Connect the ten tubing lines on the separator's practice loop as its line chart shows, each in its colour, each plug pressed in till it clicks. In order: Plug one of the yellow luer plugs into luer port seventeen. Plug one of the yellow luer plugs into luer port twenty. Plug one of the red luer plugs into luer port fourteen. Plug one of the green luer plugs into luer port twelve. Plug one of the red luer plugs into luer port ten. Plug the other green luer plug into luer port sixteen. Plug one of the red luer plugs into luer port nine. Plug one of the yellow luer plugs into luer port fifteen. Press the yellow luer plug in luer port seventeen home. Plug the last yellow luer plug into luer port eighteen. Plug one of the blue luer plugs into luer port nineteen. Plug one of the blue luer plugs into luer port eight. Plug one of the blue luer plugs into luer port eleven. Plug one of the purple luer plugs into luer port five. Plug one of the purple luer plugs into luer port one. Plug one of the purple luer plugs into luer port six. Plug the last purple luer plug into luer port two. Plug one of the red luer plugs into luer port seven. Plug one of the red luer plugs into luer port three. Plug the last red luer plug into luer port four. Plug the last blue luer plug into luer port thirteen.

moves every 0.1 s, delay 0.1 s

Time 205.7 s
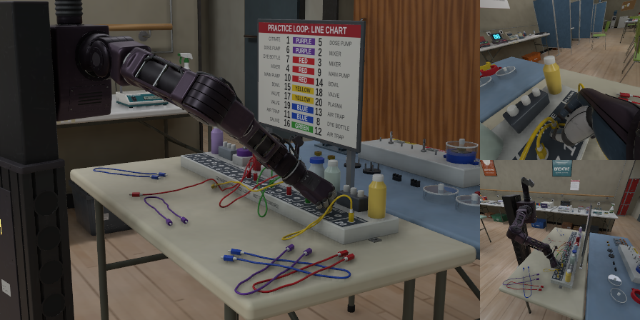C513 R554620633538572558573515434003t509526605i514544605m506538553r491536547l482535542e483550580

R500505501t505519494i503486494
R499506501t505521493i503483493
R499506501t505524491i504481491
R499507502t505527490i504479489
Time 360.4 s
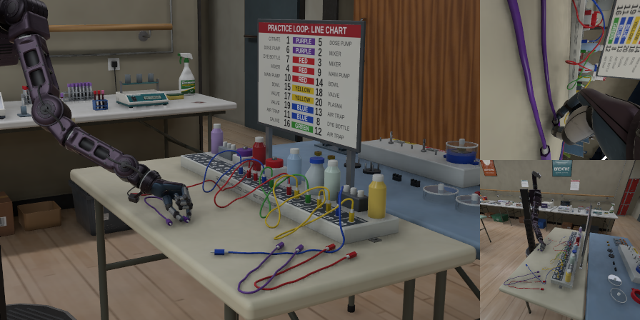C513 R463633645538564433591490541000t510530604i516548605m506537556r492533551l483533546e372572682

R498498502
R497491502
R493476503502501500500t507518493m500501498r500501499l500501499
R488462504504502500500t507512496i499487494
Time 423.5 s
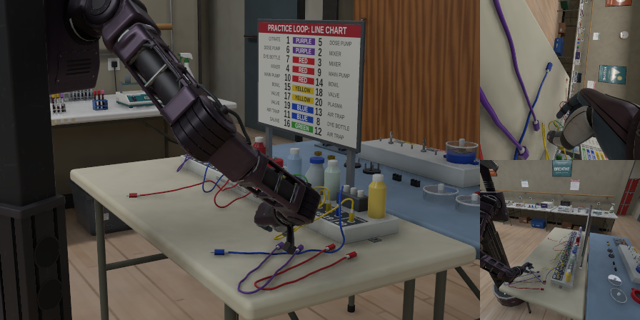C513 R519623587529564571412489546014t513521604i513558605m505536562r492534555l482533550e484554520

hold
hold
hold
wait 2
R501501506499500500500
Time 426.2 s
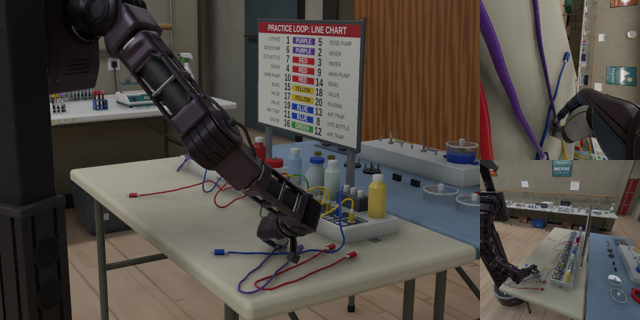C513 R521634596529567568411493545001t511529605i513549606m505536562r492534555l482533550e487561533

Rt502509497i501491497r500500497
Ri501493497m500500497l501500498
Rr500500498
Rm500500497r500500498l500500498
hold
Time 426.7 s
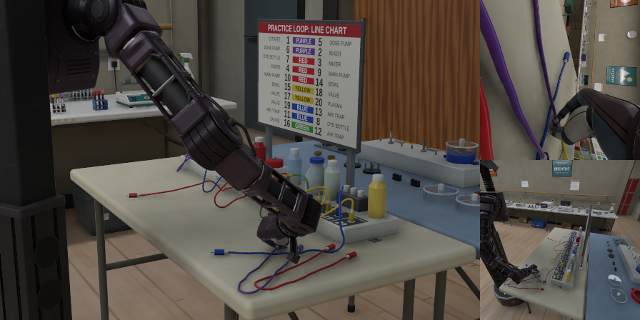C513 R521634596529567568411493545001t511529604i513549605m505536558r492534552l483533547e487561533

Rt502508498m500500497r500500498l500500498
hold
R500497500
R500493500m500501498r500501498l500501499
R499482500
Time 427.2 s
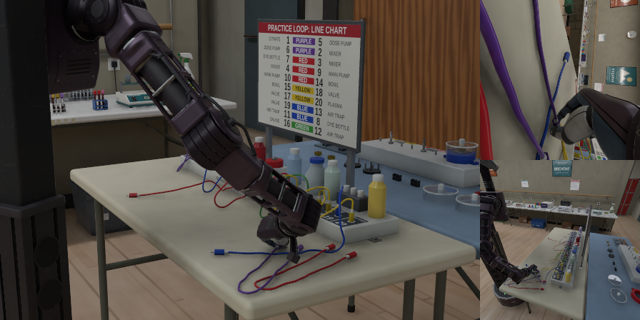C513 R521634596529567568411493545001t511529604i513549605m505536554r492533549l482533545e487561533

R496469499
R494458496e502473467
R491452495t502511496i502491497r499501499l500501499
R490451494t502513495i502489496
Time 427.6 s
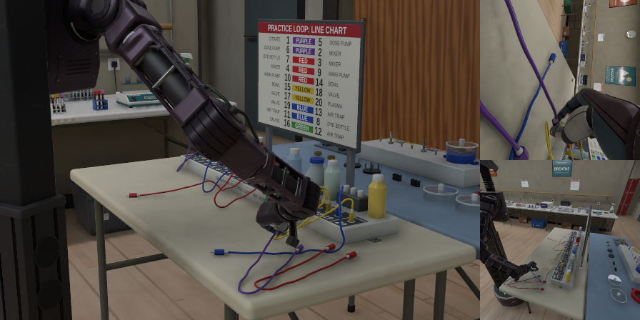C513 R520623595529568568411493545002t512529604i513549605m505537553r492534548l482534544e488553524

R488452493t502514495i502487495
R488452493t502515494i502485494r500501499
R488453492t503517493i503483493
R490458493t503518493i503482493e492475480
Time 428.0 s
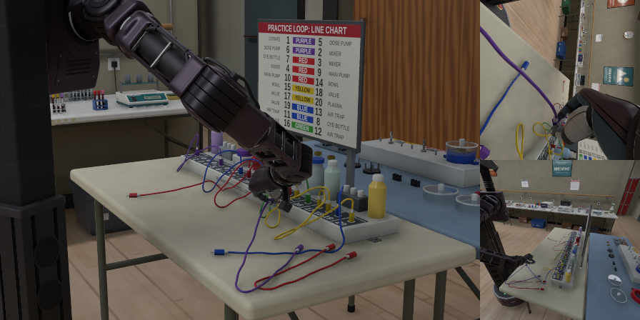C513 R516604592529568567411493545001t512530604i513549605m505537553r491535547l482535543e489538511

R491465494e487487483
R494475496e487497488
R497485498e490502493
R499493499t506514495i497485493e494504497
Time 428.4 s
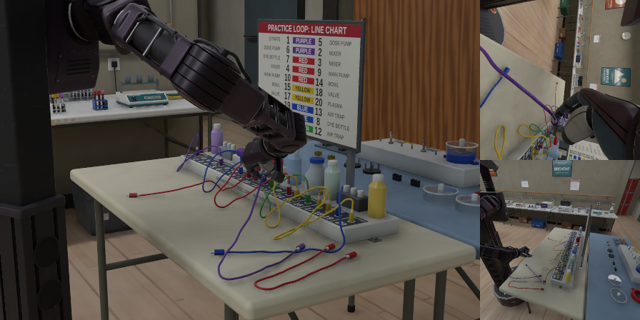C513 R512590589529568568411493545000t510531603i519548605m505537553r491536547l482535543e485530504

Rt507508498i496491496e497503499
Rt507506498i497493497
Ri501493498
Rt502509498
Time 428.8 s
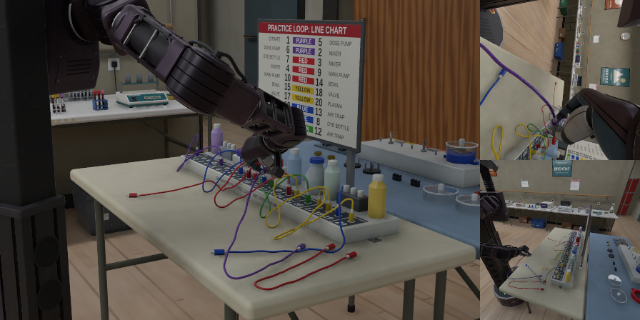C513 R512588589529567568411493545001t513529604i513549605m505537553r491536547l482535543e484531503

Rt500509498
hold
hold
Rt499508497i501492497
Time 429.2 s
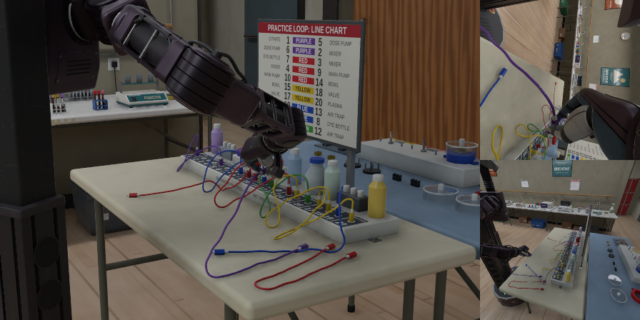C513 R512588589529567568411493545001t514530605i514550606m505537553r491536547l482535543e484531503

hold
hold
hold
hold
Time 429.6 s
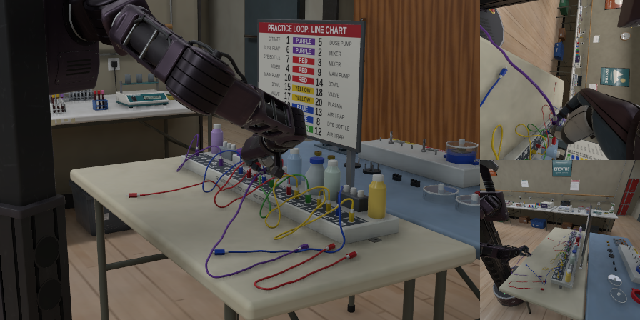C513 R512588589529567568411493545001t513530604i513549605m505537553r491536547l482535543e484531503

hold
hold
hold
B500501500
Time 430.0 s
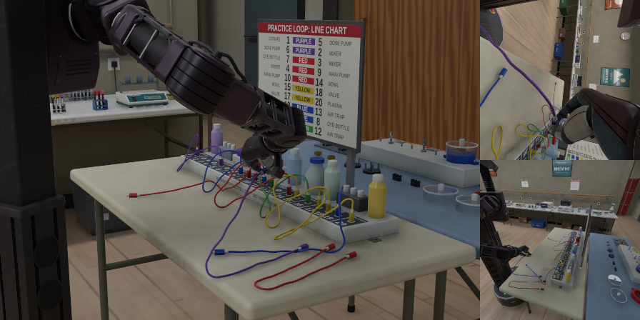C513 R512588589529567568411493545001t513529604i513549605m505537553r491536547l482535543e484531503

B502504500
B505510500
B509516500
Rt499508498i501492497 B513522500
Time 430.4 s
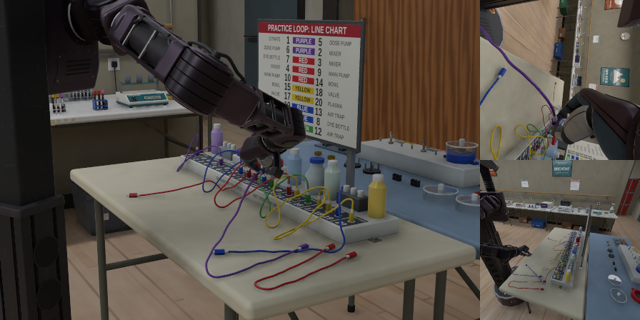C513 R511588590529567568411493545001t513529604i513549605m505537553r491536547l482535543e482531505

B516527500
B518533500
B521538500
B524543499
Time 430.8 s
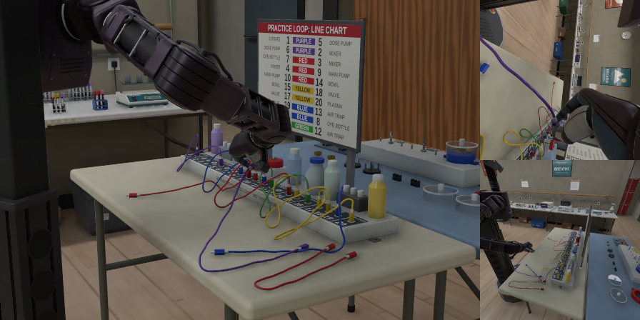C513 R505588601529567568411493545002t511529605i513549605m505537553r491536547l482535543e476531516

B526548499
B528552500
B530555500
B533559500
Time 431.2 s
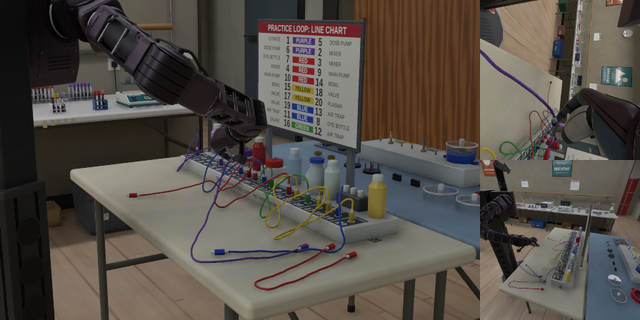C513 R493588619529567568411493545002t511529605i513549605m505537553r491536547l482535543e465531534

B534561500
B535564500
B536566499
B537566499
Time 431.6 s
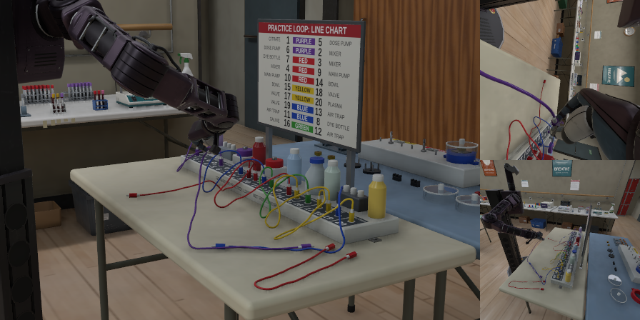C513 R478588644529567568411493545002t511529605i513549605m505537553r491536547l482535543e450531559

B537566500
B537567500
B537567500
B537567500
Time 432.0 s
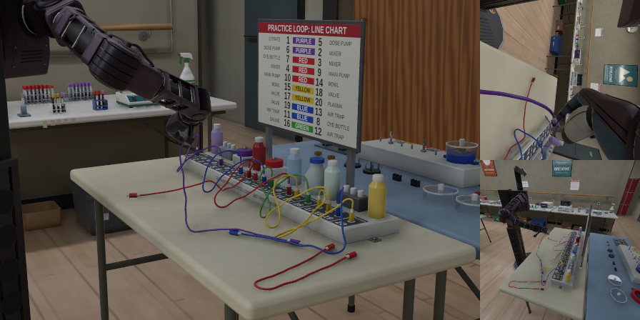C513 R462588671529567568411493545002t511529605i513549605m505537553r491536547l482535543e434531586

B535564500
Rt502509497i501493498 B534562499
B533559499
B531556500
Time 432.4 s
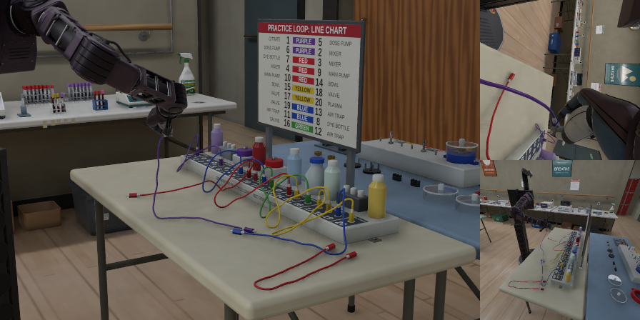C513 R446588698529567568411493545002t511529605i513549605m505537553r491536547l482535543e417531613

B529553500
B527549500
B525544500
B522540500
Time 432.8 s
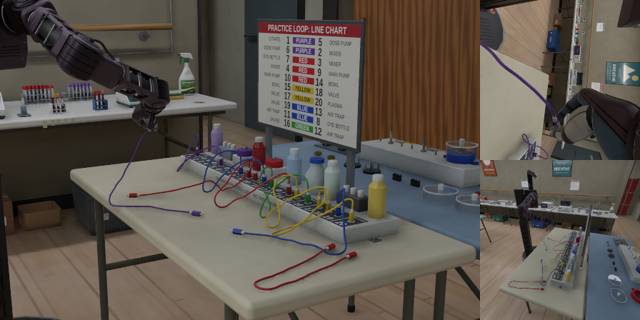C513 R433588720529567568411493545001t511530604i513550605m505537553r491536547l482535543e404531634

B519535500
B516530500
B513524500
B510518500
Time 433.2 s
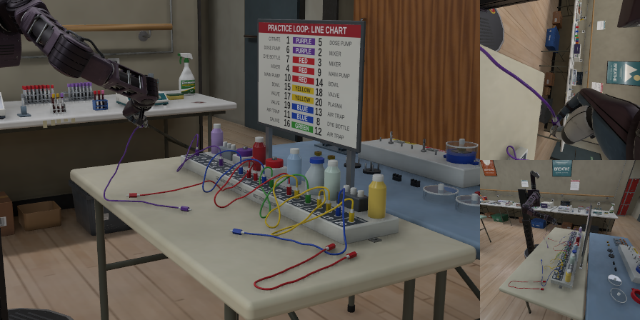C513 R424588734529567568411493545001t511530604i513550605m505537553r491536547l482535543e396531649

R500500500 B507513500
B504507500
hold
hold
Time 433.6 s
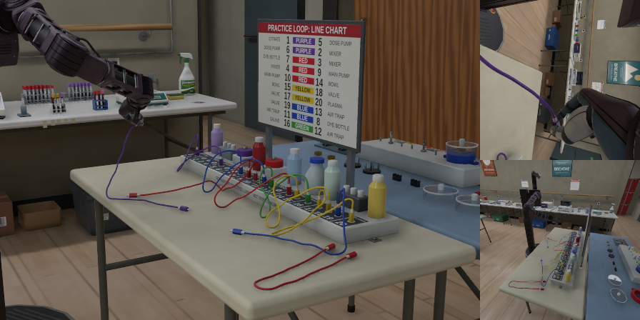C513 R421588740529567568411493545001t511530604i513550605m505537553r491536547l482535543e392531655

hold
hold
hold
R499499500
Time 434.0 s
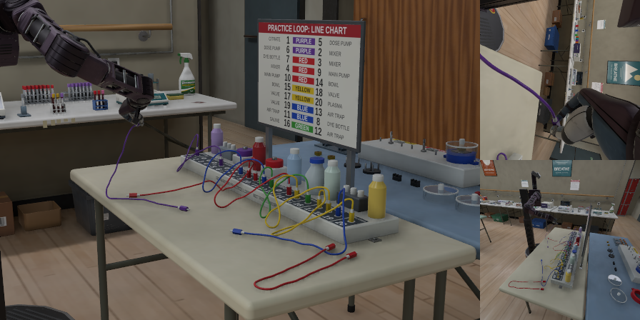C513 R421588740529567568411493545001t511530604i513550605m505537553r491536547l482535543e392531655

R501498496500501500500e492506497
R503496487503508502500e476515491
R505494480506516505500e459526488
R504495478509523508500e447534490
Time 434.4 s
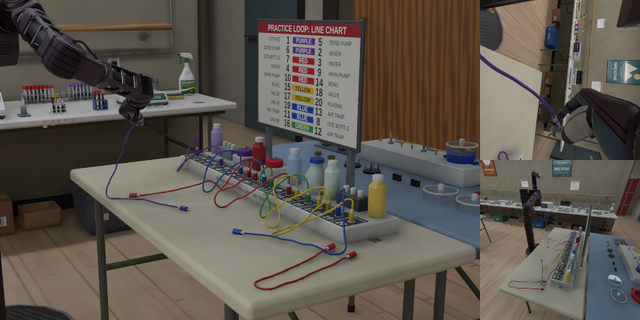C513 R422588738531567568413492548001t511530604i513550605m505537553r491536547l482535543e388534653

R503496480512526509500i502490497e446533494
R503497483513528510500t502510497i502488496e450526497
R504497484514528511500t502507498i501491497e454520499
R504498483515528512500t502509497i501491497
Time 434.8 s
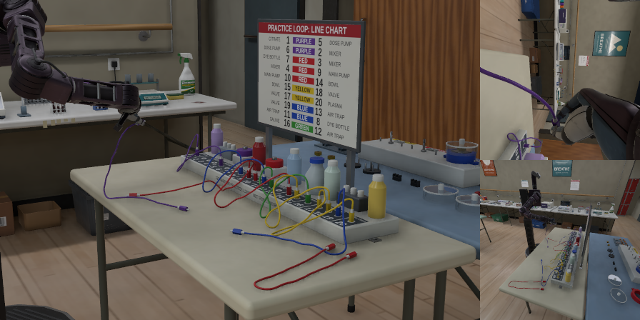C513 R424586729546562564435473572001t511530604i514549605m505537553r491536547l482535543e368545650

R505498481515527512500
R506497480514527513500t502511496i502490496
R508496479513527513500t502509497i502491497
R511497479513528514500t502508498i501492498
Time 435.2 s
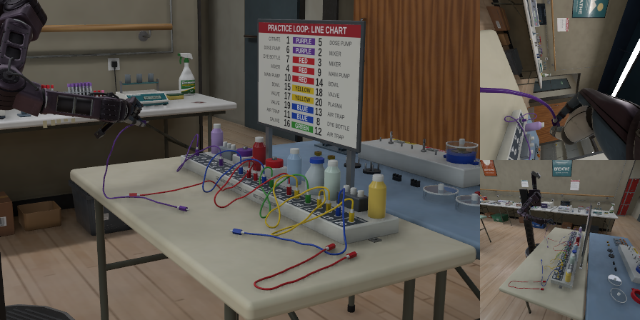C513 R426584721558559557471450582001t511529604i513549605m505537553r491536547l482535543e352551651

R515497480513527515500t502510497i501491497
R519498483513526515500t502512496i501488495
R522499486513526515500t502514495i502487494
R524500491514525516500t503516494i503486494
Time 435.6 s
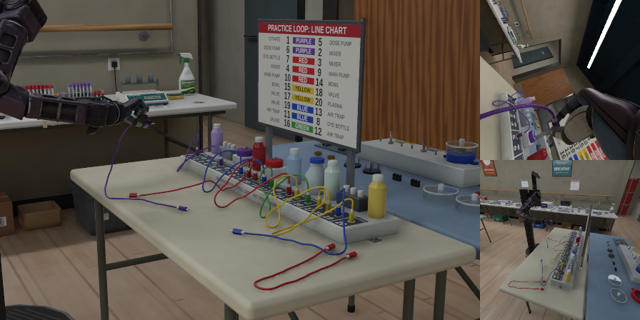C513 R432583712564562544513434574001t511529604i513548605m505537553r491536547l482535543e343553653

R526501496515525515500t503518493i503484493
R530502501517524515500t503519493i503483493
R532503505518524514500
R534504510519522514500
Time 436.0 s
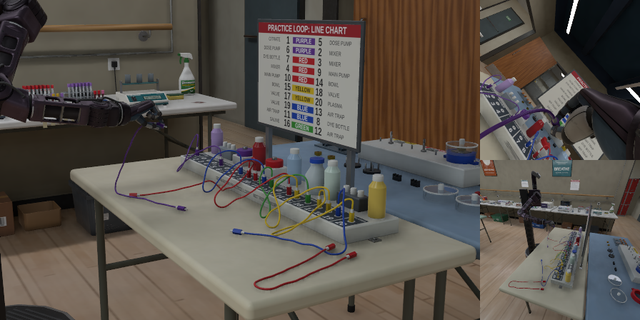C513 R443584709564568536549428549000t511530604i514548605m505537553r491536547l482535543e345556655

R535505515519522513500
R535506520520521513500
R536507525521520512500t506518493
R536508529522520511500
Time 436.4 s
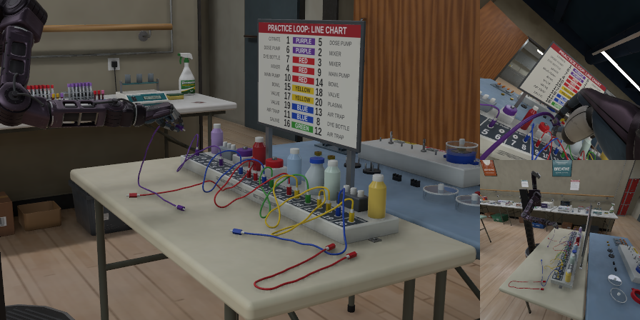C513 R456587713561570536572431511000t510530604i515548605m505537553r491536547l482535543e355564663

R535509533522520511500e528529554
R534509535522519511500
R533509536521519511500
R530511534520520513500
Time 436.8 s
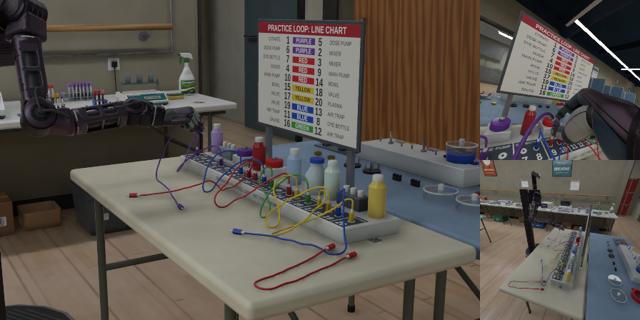C513 R470590725561568541579446471000t510530604i515548605m505537553r491536547l482535543e365575683

R527514533518522515500
R523518529516522517500
R519523526514522519500t507518493e526493562
R514531521512521518500e525488553
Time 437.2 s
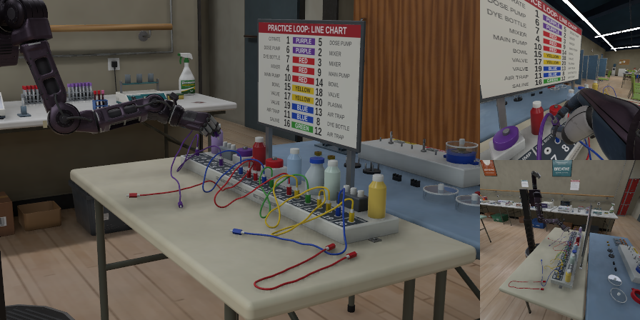C513 R481596738559569542574474438000t510530604i515548605m505537553r491536547l482535543e374580711

R510539516510519516500e522486543
R503540510506512510500
R498534504
R496522500
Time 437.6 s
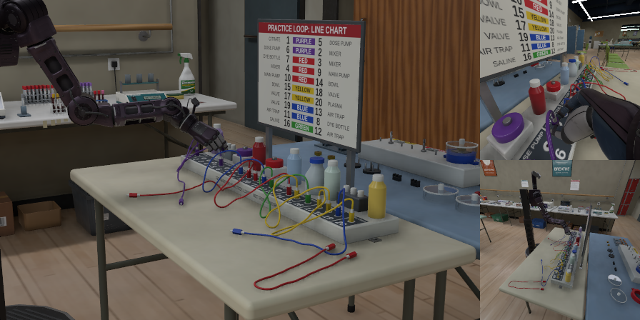C513 R486611745554575538560499420000t513530604i515548605m505537553r491536547l482535543e382575728

R496511499500500500500t503513495i500488495
Rt502508498i499493498
hold
hold
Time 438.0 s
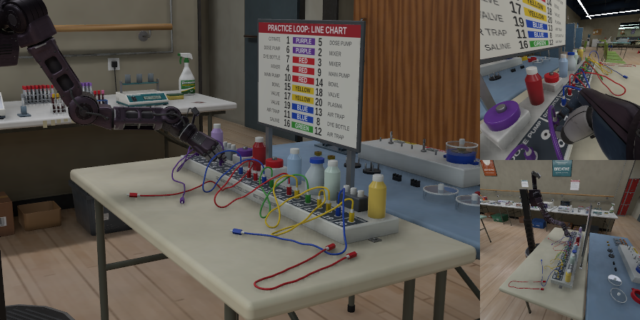C513 R485617744553575538559499419001t514529604i513549605m505537553r491536547l482535543e382575728

Ri501492497
hold
hold
hold
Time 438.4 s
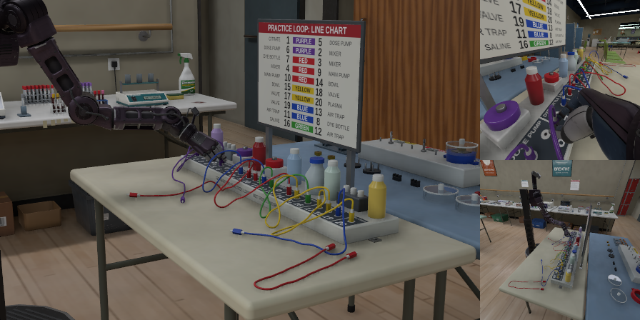C513 R485617744553576538559499419001t514529605i513549605m505537553r491536547l482535543e382575728

hold
Rt500508497
hold
hold
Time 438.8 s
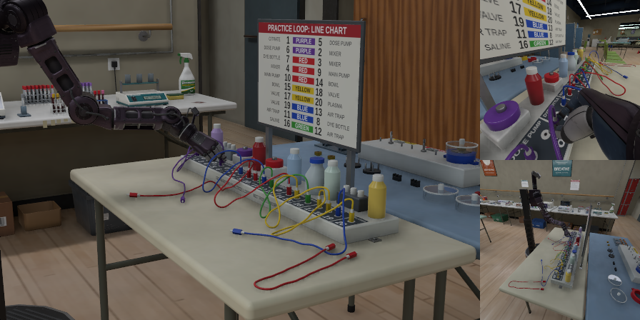C513 R485617744553576538559499419001t514529605i513549605m505537553r491536547l482535543e382575728

hold
R501500503500500499500t501512496i502489496
R503501505500500498500t501513496i502488496
R505502508499500496500
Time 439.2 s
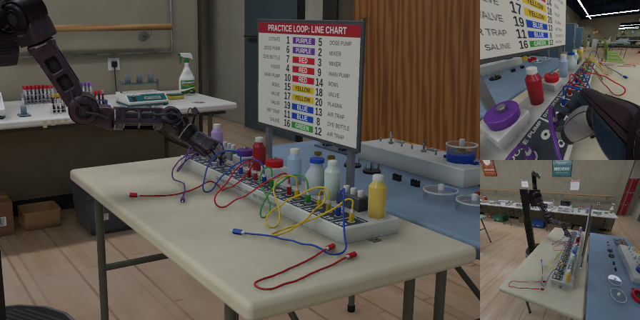C513 R485617745554575538559499419001t513529604i513549605m505537553r491536547l482535543e382575728

R506504509498500496500i502487495
R505505508499500497500
R503504506499500498500
hold
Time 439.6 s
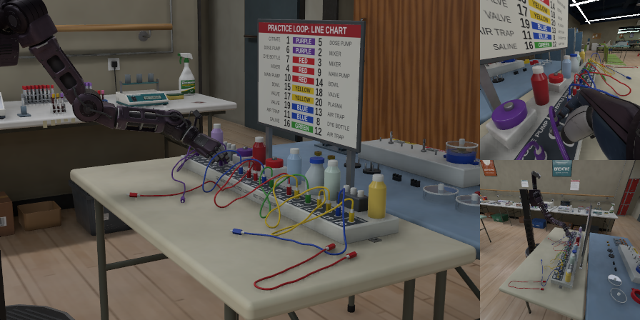C513 R487619748557573537559495419001t513530604i513549605m505537553r491536547l482535543e385573731

hold
R499499500
hold
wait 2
R499499501500500499500
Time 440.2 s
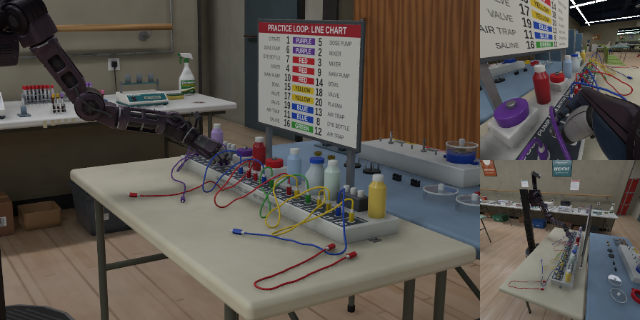C513 R488620748558573536559494419001t513530604i513549605m505537553r491536547l482535543e386572732

Rt500513495
R499501502499500499500
R499502501
R499503500
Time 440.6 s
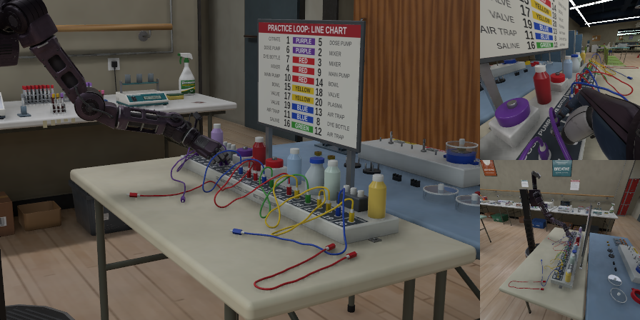C513 R488620749558573536559493419001t511530604i513549605m505537553r491536547l482535543e386572732

R499503499
R499503500
R499504500t503514495i503486495
R499505500t502517493i503484493
